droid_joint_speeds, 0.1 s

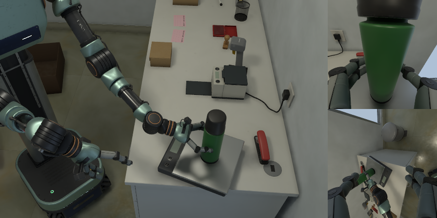R joints 49 -18 65 14 -89 145, 697 25 324, 33 49 -80, -55 -59 -59, 105, tips 0 -62 146, 12 60 147, -12 60 147. L joints 35 4 38 97 35 6, 751 424 163, 74 62 -26, 64 -77 -1, 68, tips 0 45 145, 12 -40 147, -12 -40 147. Torso joints 766. Camera 1194 -190 1195, -50 43 -75, 65 76 0

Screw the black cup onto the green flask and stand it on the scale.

[0.00, 0.00, 0.00, 0.00, 0.00, 0.00, 0.16, 0.000, 0.000, 0.000, 0.000, 0.000, 0.000, 0.000, 0.000, 0.000, 0.00, 0.00, 0.00, 0.00, 0.00, 0.00, 0.44, 0.000, 0.017, 0.003, 0.000, -0.011, 0.001, 0.000, -0.010, 0.000, 0.000]
